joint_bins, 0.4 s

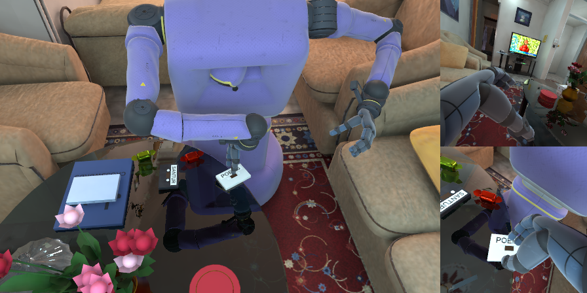R joints 98 6 -102 100 89 -88 -81, 439 -29 68, 35 -19 -92, -93 -2 -36, 33, tips 17 16 105, 26 64 106, 7 64 106. L joints -29 65 24 136 63 -7 53, 486 278 201, 28 -81 -52, -96 -19 -23, 83, tips 17 11 104, 26 -92 107, 7 -92 107. Torso joints 65. Camera 1065 -105 814, -69 4 -72, 8 100 -2

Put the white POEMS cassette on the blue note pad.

131 120 122 144 99 141 201 110 128 128 128 128 129 128 128 129 128 128 128 128 128 128 128 128 255 128 128 128 128 128 128 128 128 128 128
